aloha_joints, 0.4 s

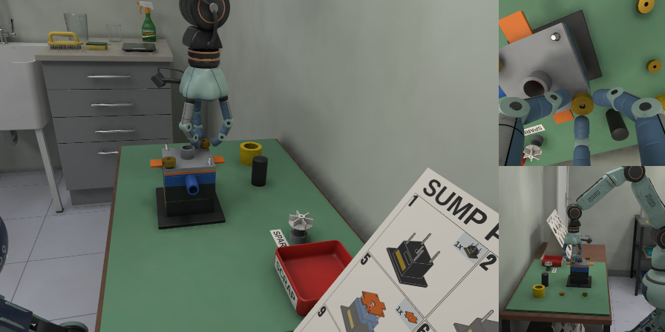R joints -10 16 106 -2 48 -29, 436 78 149, 0 0 -100, 77 64 0, 29, tips 0 -23 147, 19 11 146, -19 11 146. Torso joints 235. Base. Camera 331 -611 435, 26 86 -45, 96 -26 6
[-0.174, 0.272, 1.859, -0.036, 0.846, -0.504, 0.20, 0.000, -0.023, 0.147, 0.019, 0.011, 0.146, -0.019, 0.011, 0.146, 0.235, 0.000, 0.000, 0.000]

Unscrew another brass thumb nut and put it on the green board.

[-0.172, 0.272, 1.857, -0.030, 0.849, 0.450, 0.21, 0.000, -0.022, 0.147, 0.020, 0.011, 0.146, -0.019, 0.011, 0.146, 0.235, 0.000, 0.000, 0.000]
